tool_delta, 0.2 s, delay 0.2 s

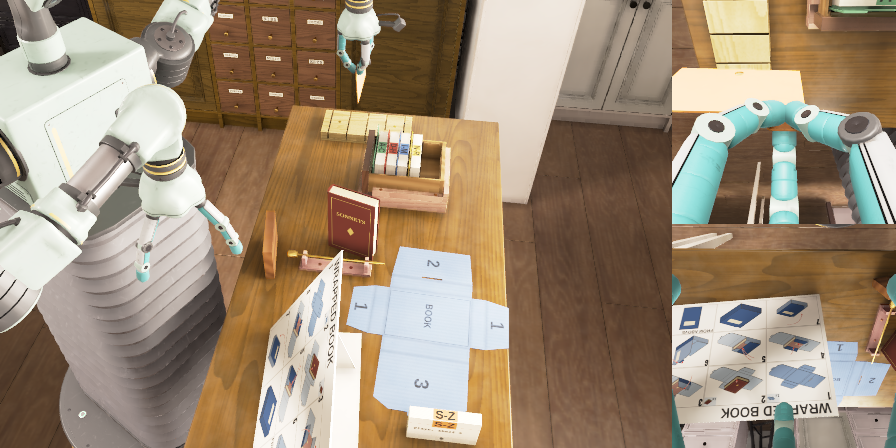R -237 749 686, 0 100 0, 61 0 79, 142, tips 0 -82 147, 71 41 147, -71 41 147. L 49 852 1327, 1 100 0, 36 -1 -93, 0, tips 0 8 146, 6 -2 146, -8 -4 147. Base. Camera 1098, 0 72 69, 100 0 0

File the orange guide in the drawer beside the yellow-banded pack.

R499501500500500500500 L536610501500499500500t500490494i485507491m517510489 B500500500
